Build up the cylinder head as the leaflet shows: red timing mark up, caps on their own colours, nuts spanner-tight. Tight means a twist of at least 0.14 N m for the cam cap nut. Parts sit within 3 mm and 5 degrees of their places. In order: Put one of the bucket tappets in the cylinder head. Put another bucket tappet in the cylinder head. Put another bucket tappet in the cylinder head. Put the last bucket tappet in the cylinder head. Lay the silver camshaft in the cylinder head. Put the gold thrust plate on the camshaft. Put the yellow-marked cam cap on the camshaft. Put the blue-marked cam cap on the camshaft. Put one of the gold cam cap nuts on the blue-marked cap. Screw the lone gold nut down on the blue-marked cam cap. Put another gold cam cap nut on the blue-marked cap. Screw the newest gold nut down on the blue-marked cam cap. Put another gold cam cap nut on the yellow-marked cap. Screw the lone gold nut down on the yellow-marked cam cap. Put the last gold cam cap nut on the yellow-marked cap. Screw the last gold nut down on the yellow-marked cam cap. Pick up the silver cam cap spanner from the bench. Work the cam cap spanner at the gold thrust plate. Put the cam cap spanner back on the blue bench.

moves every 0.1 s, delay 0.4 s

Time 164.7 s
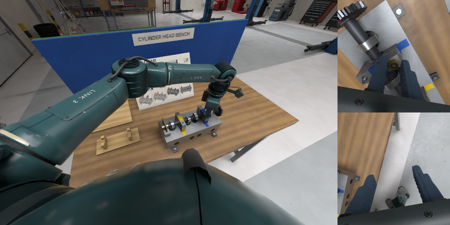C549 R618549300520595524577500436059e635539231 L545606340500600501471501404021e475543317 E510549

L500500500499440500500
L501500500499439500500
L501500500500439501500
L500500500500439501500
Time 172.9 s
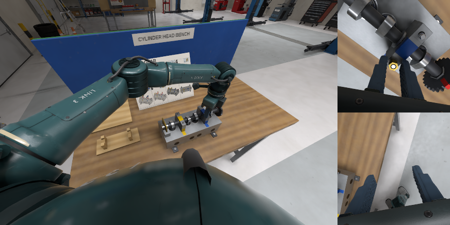C549 R618549300520595524577500436059e635539231 L545606340500600501547499588021e475542317 E510549

hold
L500500501500500500479
hold
hold
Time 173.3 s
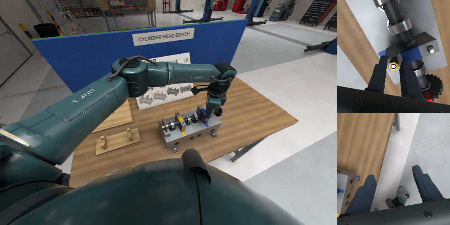C549 R618549300520595524577500436059e635539231 L545606340500600501527499596021e475542317 E510549

hold
L500500500500504500500
L500500500500524500500
L500500500500546500500
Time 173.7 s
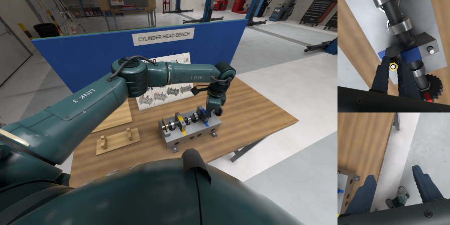C549 R618549300520595524577500436059e635539231 L545606340500600501526499596013e475542317 E510549

L500500500500557500500
L500500500500559500500
L500500500500560500500
L500500500500560500500
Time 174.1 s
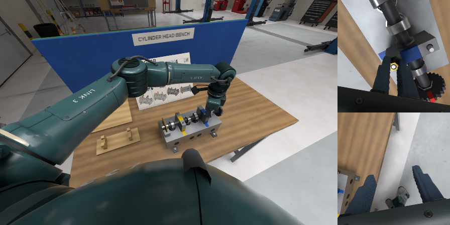C549 R618549300520595524577500436059e635539231 L545606340500600501539499592012e475542317 E510549

L500500500501560500500
L500500499501560500500
L500500500501560499500
L499500500500560500500
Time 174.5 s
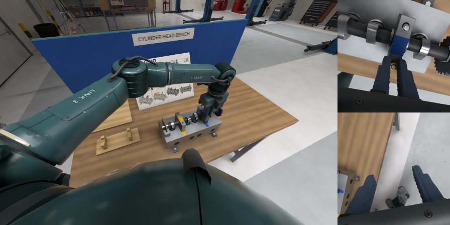C549 R618549300520595524577500436059e635539231 L545606340500600500595500532012e475542317 E510549

L499500500500560500500
L499500500500559500500
L499500500500559500500
L499500500500560500500
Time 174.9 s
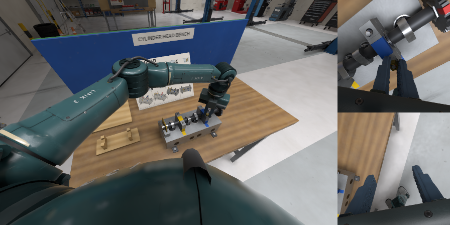C549 R618549300520595524577500436059e635539231 L545606340500600501586501449012e475543317 E510549

L499500500500560499500
L499500500500560499500
L499500501500560500500
L499500501501560500500
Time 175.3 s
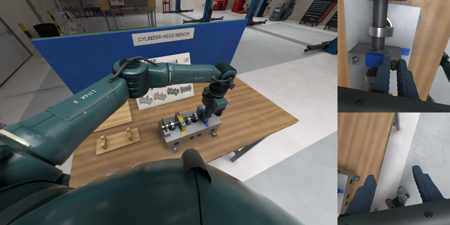C549 R618549300520595524577500436059e635539231 L546606340500600501518501402012e475543317 E510549

L499501501501559499500
L499501501500556500500
L499501501500536500500
hold
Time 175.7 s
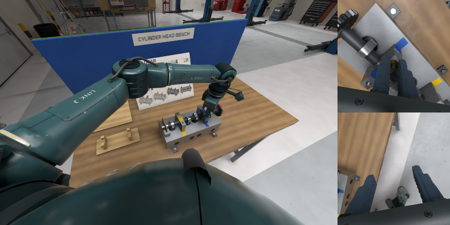C549 R618549300520595524577500436059e635539231 L546606340500600501436500423012e475543317 E510549

hold
hold
L500501501500500500510
L500501501500500500509
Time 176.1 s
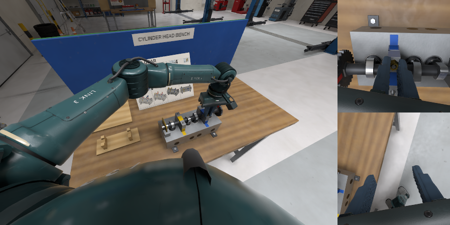C549 R618549300520595524577500436059e635539231 L545606340500600501401500485012e475543317 E510549

hold
hold
L498493501
L496481502500499499500
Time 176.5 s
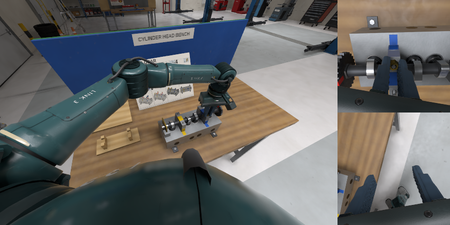C549 R618549300520595524577500436059e635539231 L545606340500600501401500487017e475543317 E510549

L485475507499493499500
L467480515498484500500
L453489522496477499500
L447496525495473498500
